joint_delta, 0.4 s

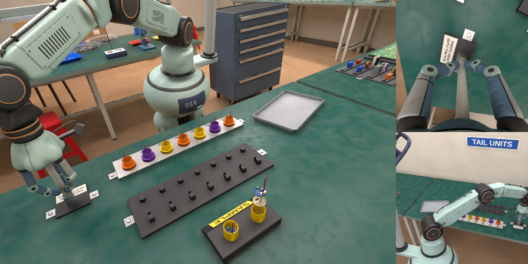R joints 55 56 50 9 68 -44, 369 -553 68, 0 0 -100, 97 -24 0, 10, tips 0 -13 146, 11 7 147, -11 6 146. Torso joints 227. Base. Camera 853 -441 439, -72 40 -57, 54 84 -9

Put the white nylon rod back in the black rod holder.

R499506505501488499490t500504498i495497497m504498497 B500500500
